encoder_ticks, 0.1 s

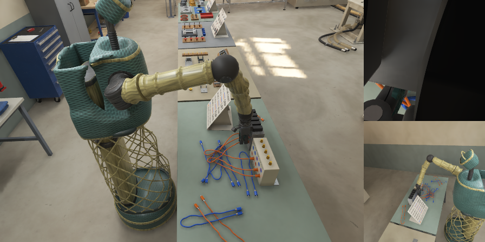R joints 113 18 22 98 -67 -30 60, 759 -185 63, 7 -1 -100, -9 -100 0, 15. Torso joints 830. Base. Camera 306 -1196 1141, 4 76 -65, 99 -10 -5
3335,2247,2300,3161,1287,1710,2730,15,830,0,0,2048

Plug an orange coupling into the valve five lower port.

3330,2252,2309,3155,1299,1692,2715,0,830,0,0,2048
